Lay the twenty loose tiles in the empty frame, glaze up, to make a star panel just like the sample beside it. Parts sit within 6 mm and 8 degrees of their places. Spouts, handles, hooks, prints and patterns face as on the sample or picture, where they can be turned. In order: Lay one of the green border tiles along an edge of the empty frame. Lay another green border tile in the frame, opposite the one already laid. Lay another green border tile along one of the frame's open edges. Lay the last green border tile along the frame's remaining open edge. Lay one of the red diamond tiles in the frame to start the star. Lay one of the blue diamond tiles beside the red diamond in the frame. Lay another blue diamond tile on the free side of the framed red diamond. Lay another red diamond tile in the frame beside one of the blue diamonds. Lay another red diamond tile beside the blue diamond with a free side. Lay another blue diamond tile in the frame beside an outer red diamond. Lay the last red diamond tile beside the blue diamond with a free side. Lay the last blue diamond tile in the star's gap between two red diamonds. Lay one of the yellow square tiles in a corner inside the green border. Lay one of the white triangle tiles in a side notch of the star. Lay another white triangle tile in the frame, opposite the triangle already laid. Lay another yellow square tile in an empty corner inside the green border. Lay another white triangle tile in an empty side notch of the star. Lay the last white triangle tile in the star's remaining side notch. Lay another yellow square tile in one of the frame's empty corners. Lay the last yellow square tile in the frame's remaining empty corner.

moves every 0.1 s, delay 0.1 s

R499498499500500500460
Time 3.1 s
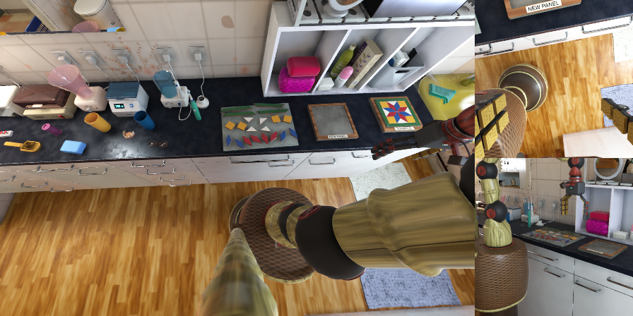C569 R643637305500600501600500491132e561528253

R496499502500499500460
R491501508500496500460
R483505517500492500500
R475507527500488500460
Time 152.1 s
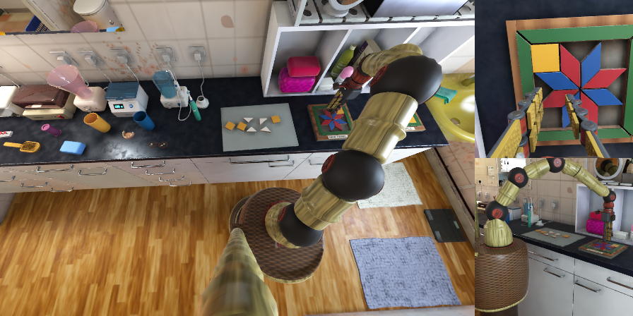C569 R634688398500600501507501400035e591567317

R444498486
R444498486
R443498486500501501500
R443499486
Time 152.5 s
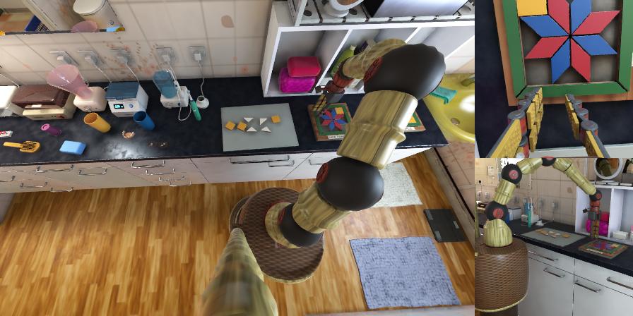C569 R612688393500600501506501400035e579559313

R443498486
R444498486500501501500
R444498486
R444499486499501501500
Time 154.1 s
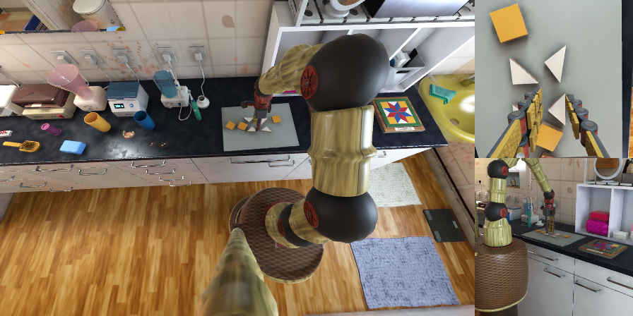C569 R526691372500600501500501400035e541546298

R487501496
hold
hold
hold
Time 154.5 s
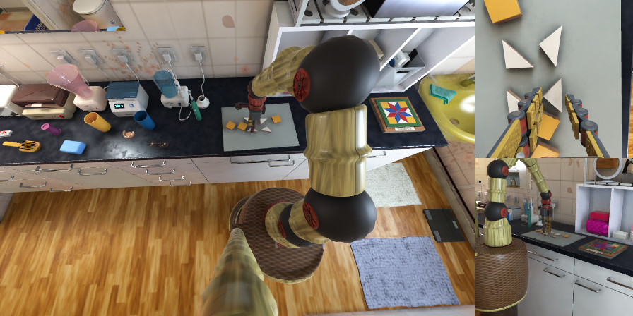C569 R521692370500600501500501400035e538546298

hold
hold
R502499499
hold
hold
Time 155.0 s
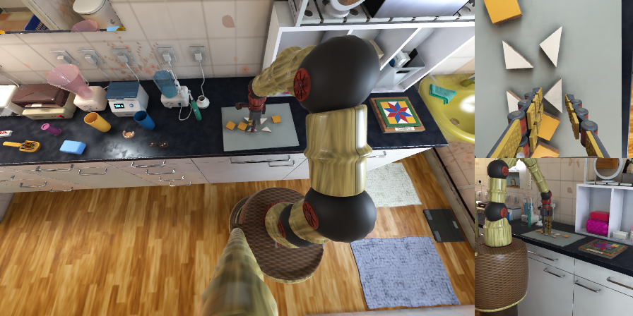C569 R521692371500600501500501400035e538546298

hold
R501501499
R501504499
R501506499
R501506499
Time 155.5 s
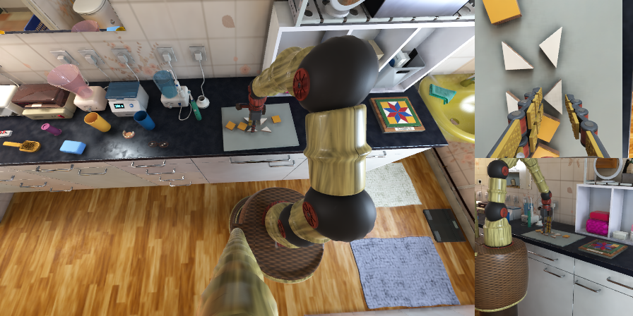C569 R521693371500600501500501400035e538547299

R501504499
R501502499
R501500499
hold
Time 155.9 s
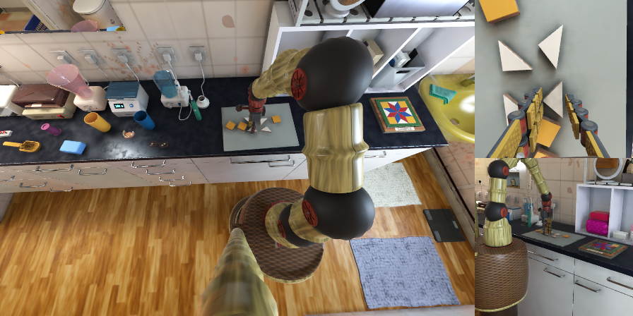C569 R521695370500600501500501400035e538548300

R501499499500500500488
hold
hold
hold
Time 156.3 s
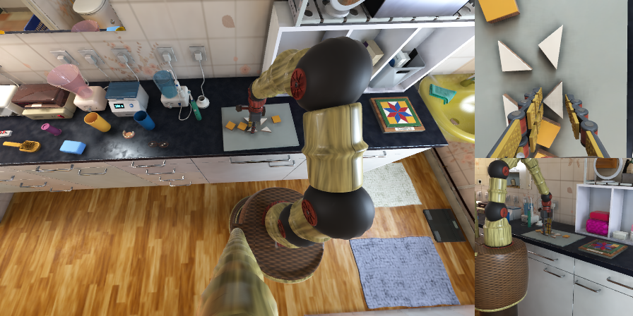C569 R521695371500600501500501400035e538548301

hold
hold
hold
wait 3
R501493499
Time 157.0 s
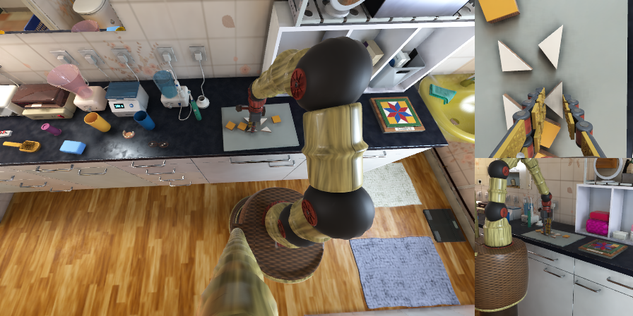C569 R521695371500600501500501400026e538548301

R502487499
R509482499
R518481498
R533483498
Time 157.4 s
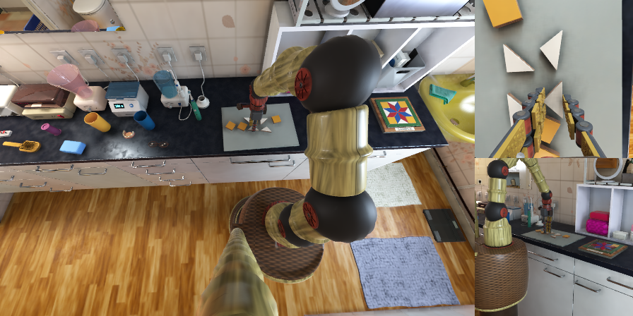C569 R523691371500600501500501400026e539546298

R546487499
R556492499499499500500
R560495499
R562497499500499499500
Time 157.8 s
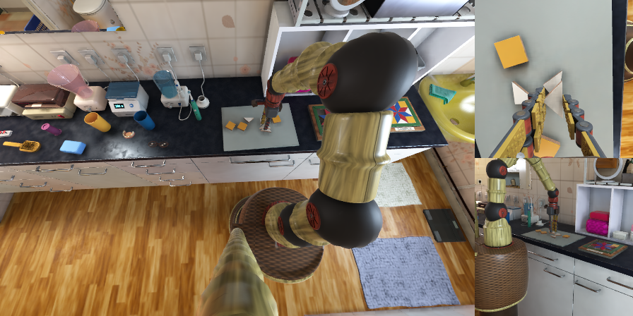C569 R541687371498600500501500400026e546544296

R562498499500499499500
R562498499500499499500
R562499499500499499500
R562499499
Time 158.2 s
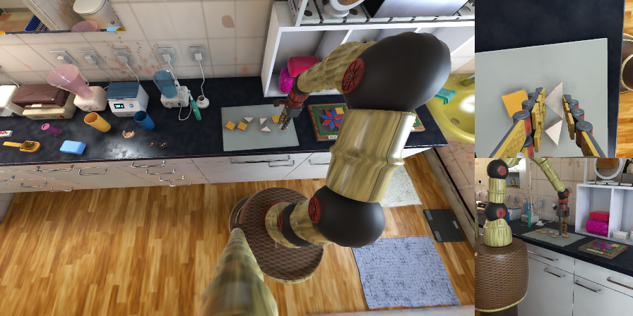C569 R566686371498600500502500400026e556544296

R562499498500498499500
R562498499
R562499499
R562500499500499498500
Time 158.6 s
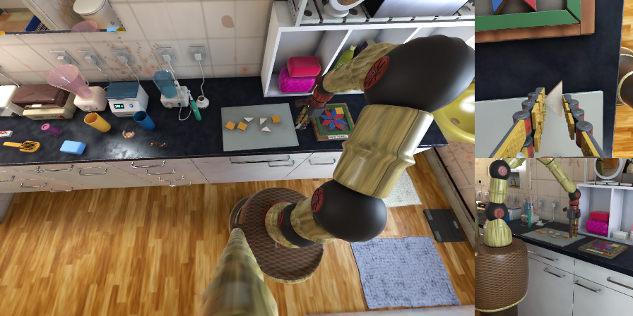C569 R590687371498600500504500400026e566545297

R562500499
R561500499
R561502499500499499500
R560503499
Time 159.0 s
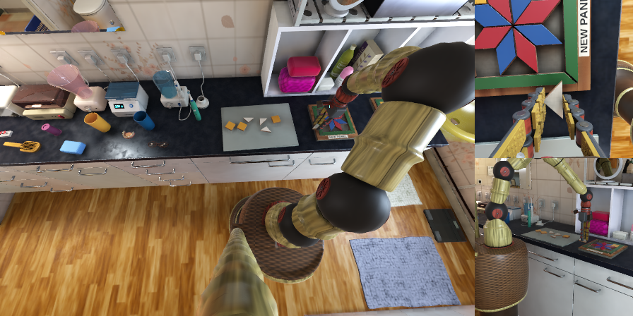C569 R614687371499600500505500400026e576549299

R557503499500499499500
R548502500500499499500
R538502499
R524502499
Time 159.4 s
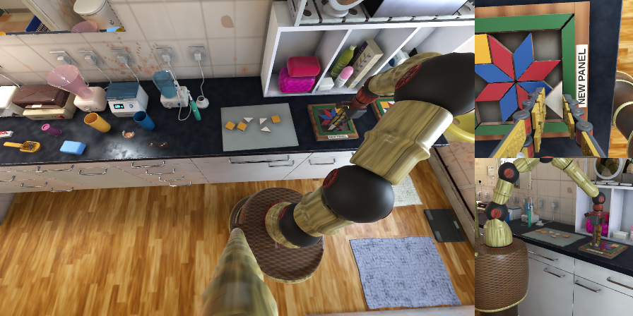C569 R635689371498600500506500400026e588555302

R514500499
R505499500
hold
hold
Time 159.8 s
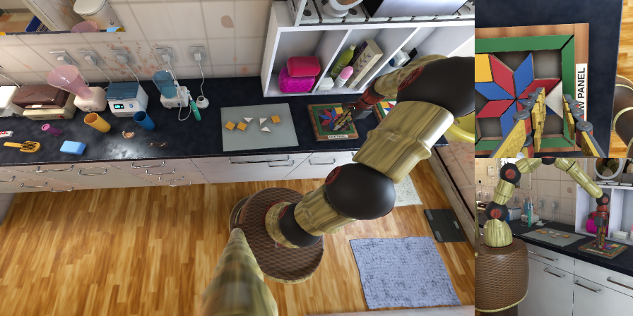C569 R641690371499600500507500400026e592557303

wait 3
R498498499
R497498499
hold
hold
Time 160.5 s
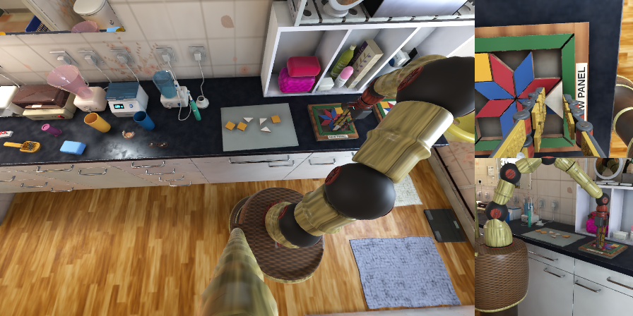C569 R641690371499600500507500400026e591557303

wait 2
R499500499501499500500
R499502499
R499504498
R499504499500500499500
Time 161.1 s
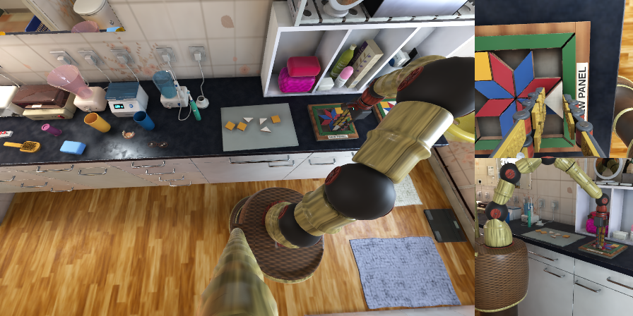C569 R641691371499600501508501400026e592557303

R499504499
R498503499
R499501499
R499499499
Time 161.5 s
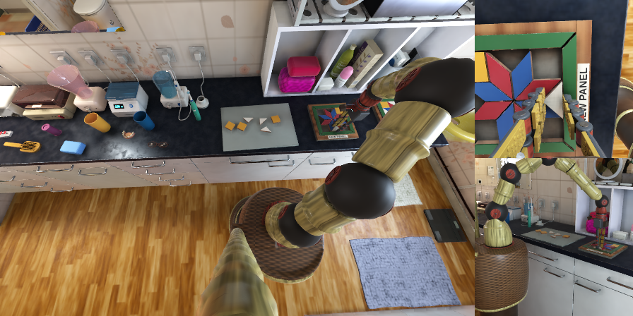C569 R641693371500600501508501400026e592558303

hold
hold
R499498499500500500510
R499498499500500500504
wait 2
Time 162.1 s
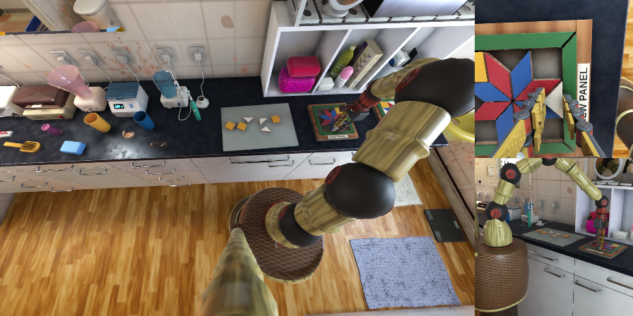C569 R641693371500600501508501400026e592558304

hold
hold
hold
hold
R499495499
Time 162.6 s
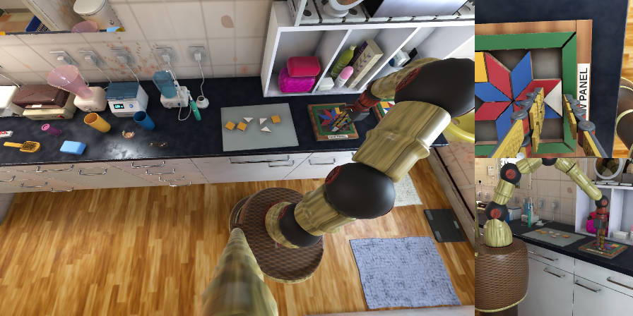C569 R641693371500600501508501400030e592558304

R498492499500500500507
R491489500
R482488501
R468489503500501500500
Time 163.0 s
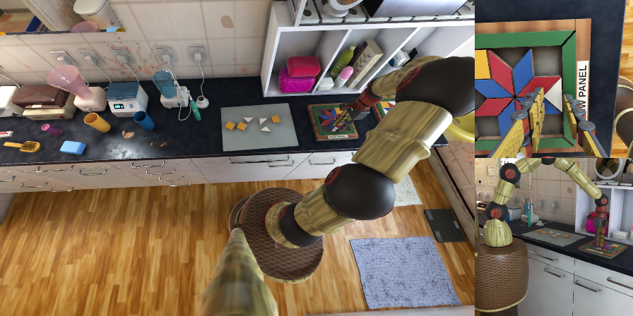C569 R639691371500600501507501400030e591557303

R456491505
R447494506
R443496506500501500500
R442498506
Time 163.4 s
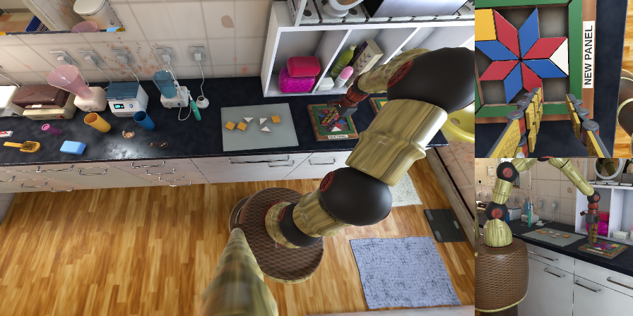C569 R622688374500600501506501400038e583553302

R442498506
R443498507500501501500
R442499506
R442499507500501501500
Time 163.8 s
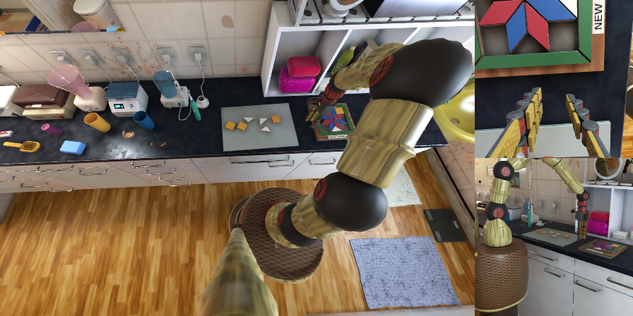C569 R599688376500600501505501400038e572549301

R442499506500501501500
R442498507
R442498507500501501500
R443498507
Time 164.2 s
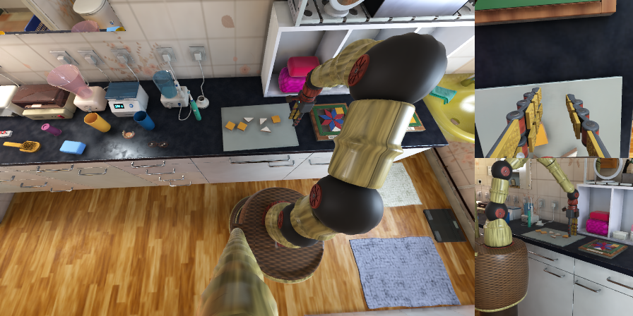C569 R576688379500600500504500400037e562548302

R443499507501501501500
R443499506501501501500
R443500506
R444501507500501501500
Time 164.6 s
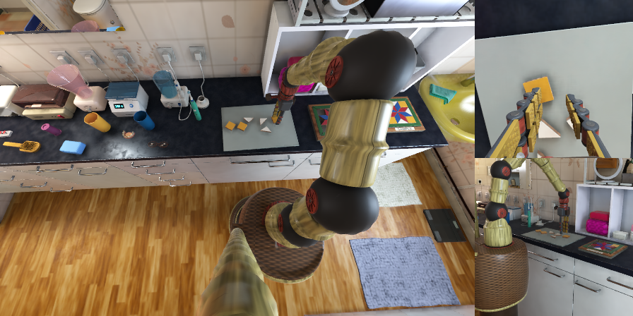C569 R553688382500600501502501400037e552548303

R444503507
R445504507500501501500
R448504507
R455504505500501501500
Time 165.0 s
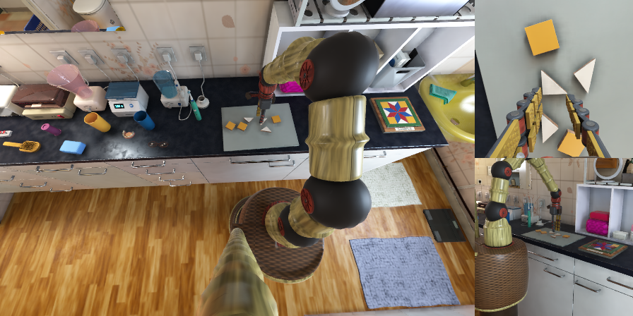C569 R530690384501600500501500400038e543550306

R464503504
R477502502
R488500501
R496499500
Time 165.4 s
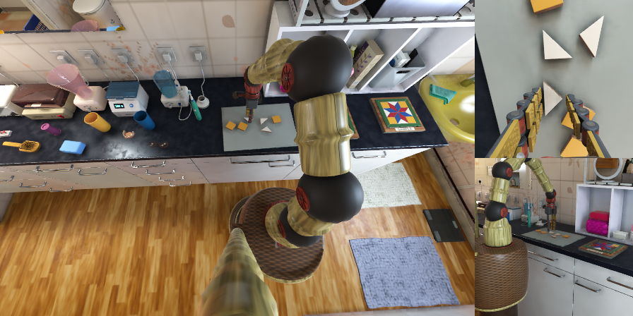C569 R517691386500600500500500400038e536552308

hold
hold
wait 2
R502499498
R503499498
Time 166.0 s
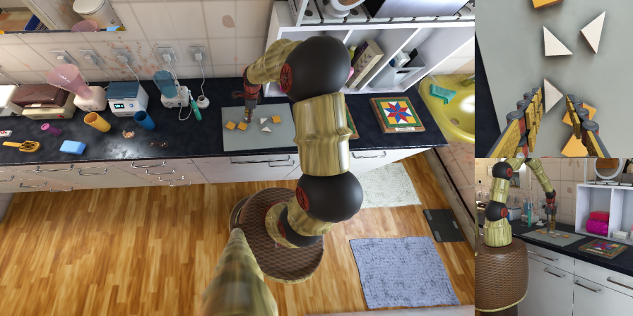C569 R516692386500600500500500400038e535553309

hold
hold
R501498499
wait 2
R501501499
R501504499
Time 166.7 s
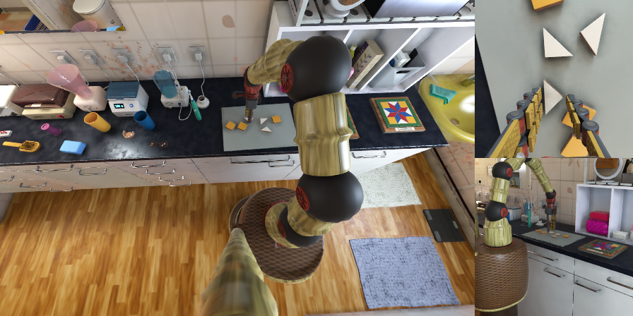C569 R517692386500600500500500400038e535553309

R501506499
R501506499
R501504499
R501502499
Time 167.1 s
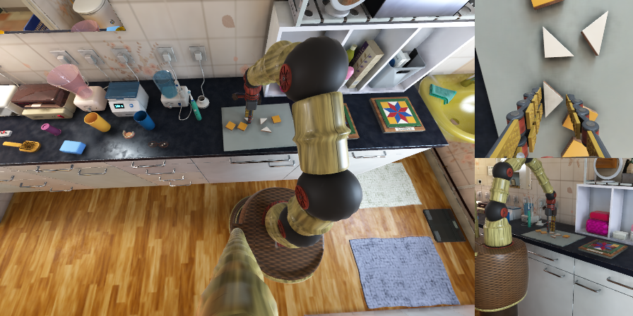C569 R517694386500600500500500400038e535554310

hold
hold
R500498499501501500489
hold
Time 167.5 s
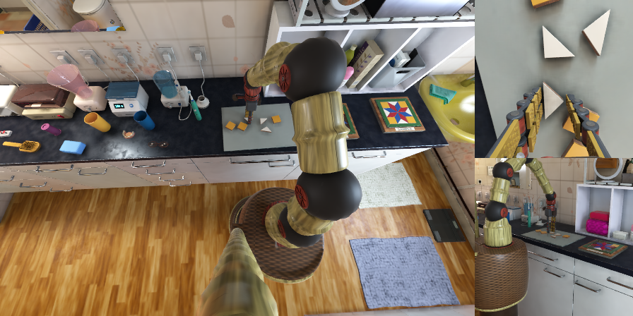C569 R517695386500600500500500400037e535554310

hold
hold
hold
hold
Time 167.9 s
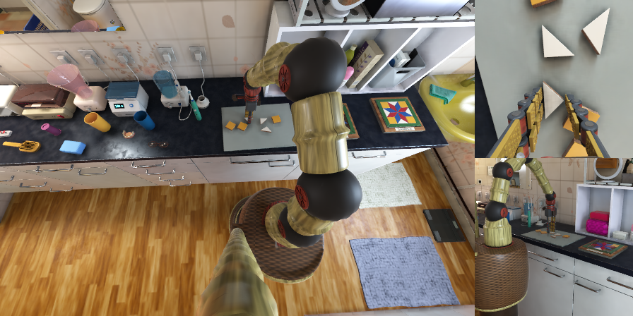C569 R517695386500600501500501400032e535554310

hold
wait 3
R501493499
R502488499
R509482500
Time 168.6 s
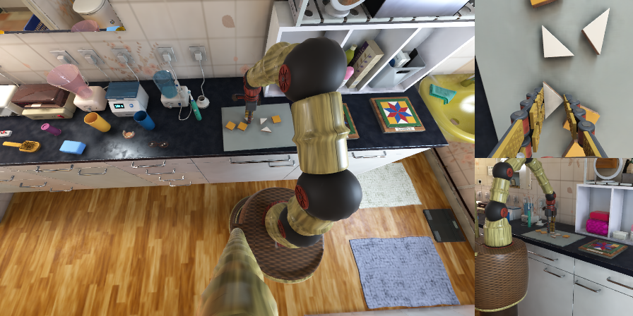C569 R517695386500600501500501400030e535554310

R518482500
R531483503500499501500
R543487504
R552491506499499500500
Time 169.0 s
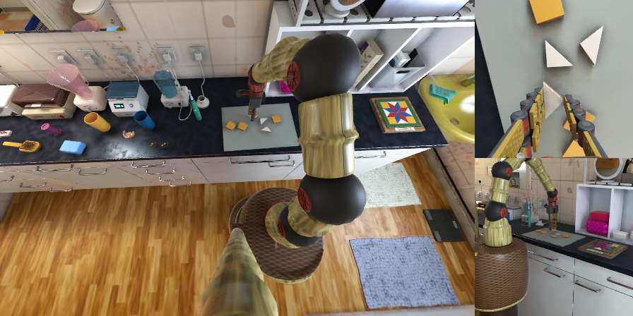C569 R523689387499600501500501400030e539551307

R556495506
R557497507500499499500
R557498506
R557498506501499499500
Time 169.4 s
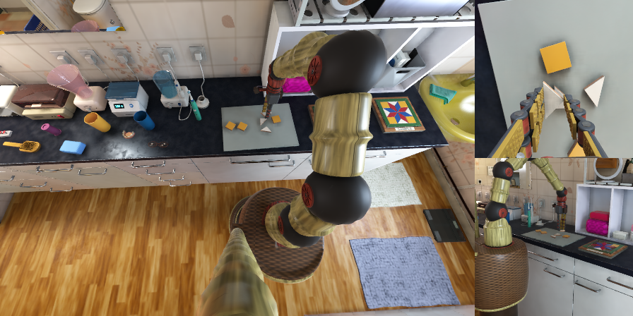C569 R544687390499600500501500400030e548551308

R557498506500499499500
R557498506500499499500
R557498507500499499500
R557499506
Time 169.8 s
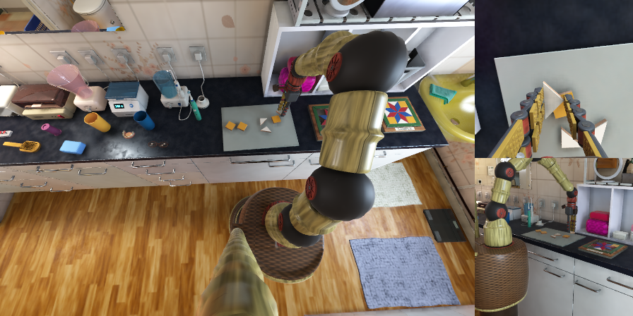C569 R566687393499600500502500400030e558552310

R557498506501499499500
R557499506
R557498506500499499500
R556499506500498500500
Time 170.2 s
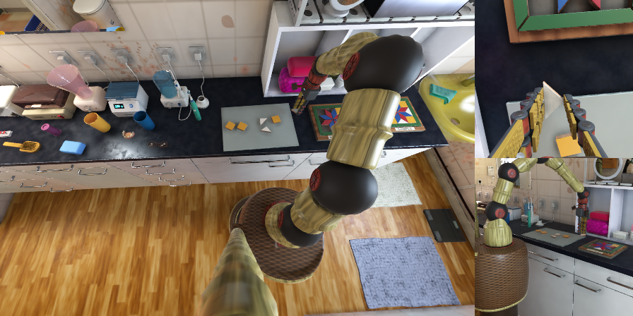C569 R589687396499600501504501400030e568555313

R556500507
R556501507
R556502506
R555502506500499499500
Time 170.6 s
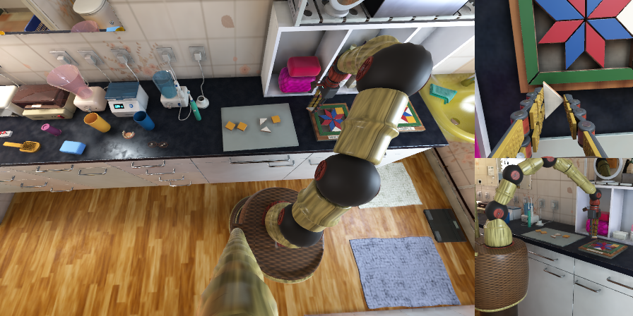C569 R611687399498600500506501400030e579561316

R552502505
R544502505
R534501504
R522500502501499498500
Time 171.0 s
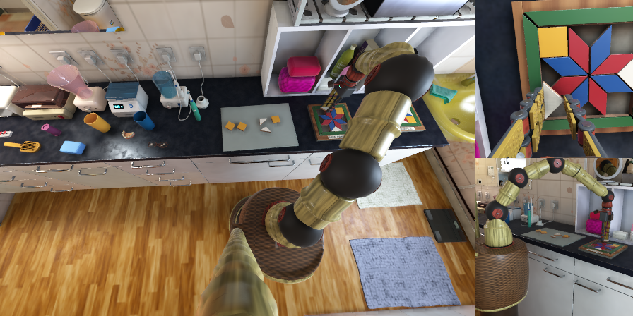C569 R632689402498600500507500400030e589569320

R512499500
R504499499
R500498500500500500500
hold
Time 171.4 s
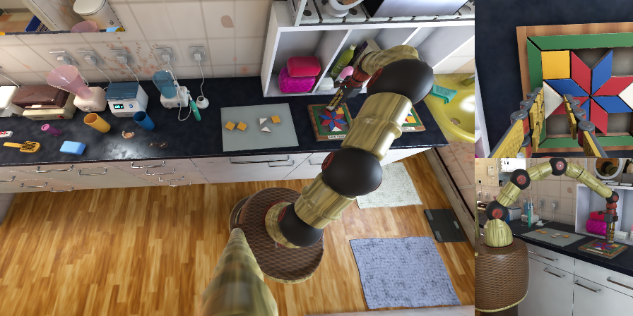C569 R639690403500600501507501400030e592571320

hold
hold
hold
hold
R497498498
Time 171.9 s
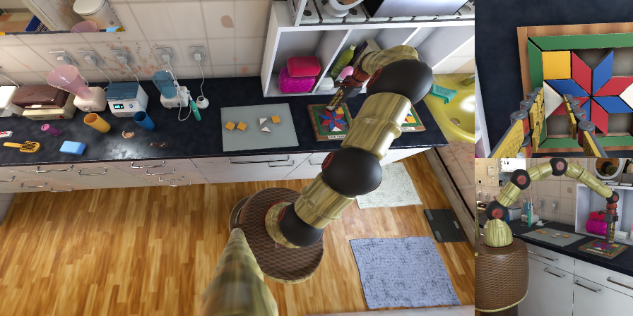C569 R639690403500600501507501400030e593572321

R496498498
hold
hold
hold
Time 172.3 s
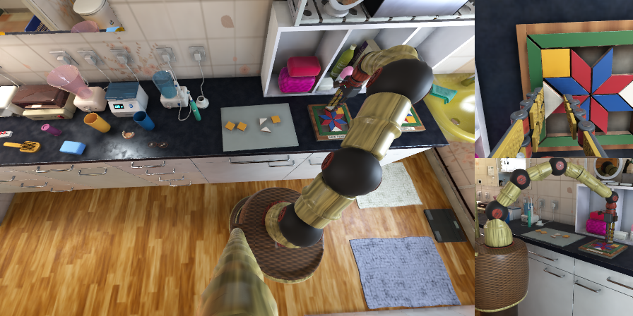C569 R638690403500600501507501400030e592571320

hold
R499500499
R499502499
R499504499
R499504499
R499504499
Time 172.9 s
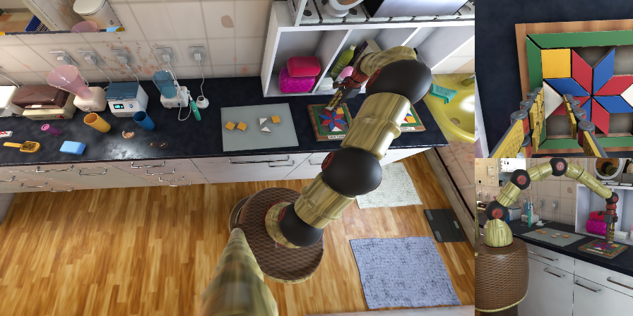C569 R638691403499600501507501400030e593572321

R499504499
hold
hold
hold
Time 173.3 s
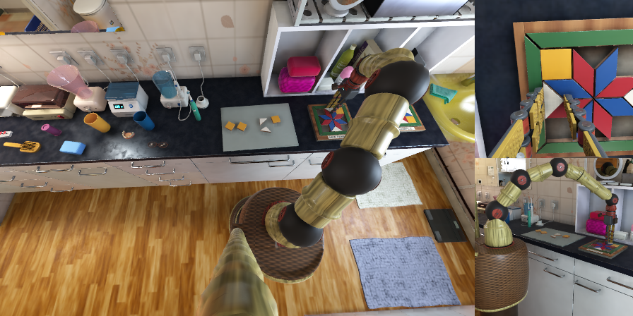C569 R638693403500600501507501400030e593573321

hold
R499498499500500500510
R499498499500500500504
hold
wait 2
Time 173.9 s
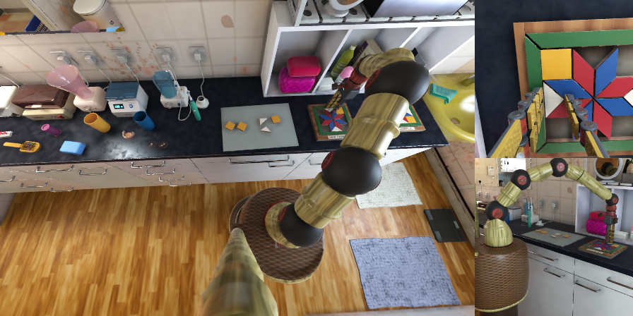C569 R638693403499600501507501400034e593573321

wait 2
R499495499
R497492499501500500523
R491488498
R482488496500499500500
R467488493500498500500
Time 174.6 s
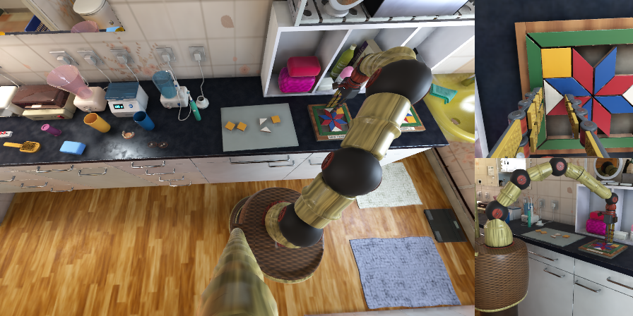C569 R637691403499600501507501400034e592571320

R454492491500497500500
R445494489500496500500
R441496489499496500500
R440497489499496500500
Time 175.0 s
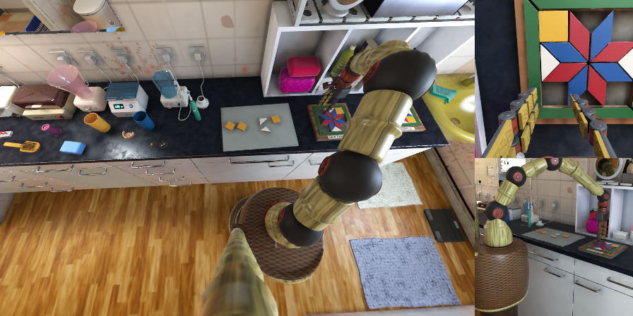C569 R621688400500600501511501401055e583564317

R440498489500496500500
R440499488500496501500
R439500488500496501500
R440501488500496501500
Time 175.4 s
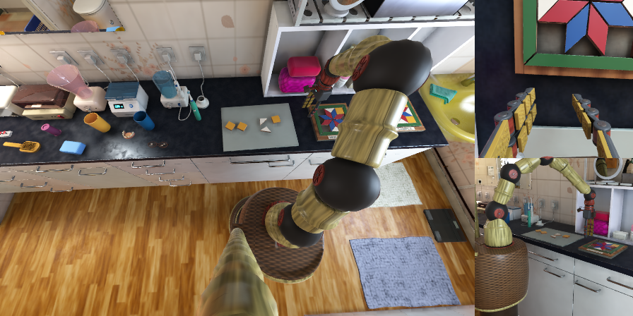C569 R598688396500600501517501401057e572557313

R440503489500496501500
R442503489500497501500
R445504490499497501500
R453504491500497501500
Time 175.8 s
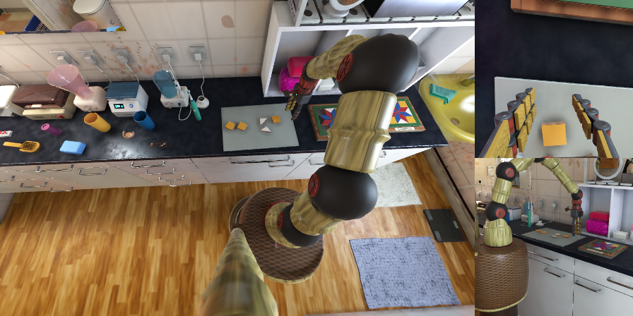C569 R574689391500600501522501402057e561553310

R462503493500497501500
R475502494
R486500497500499501500
R496500498
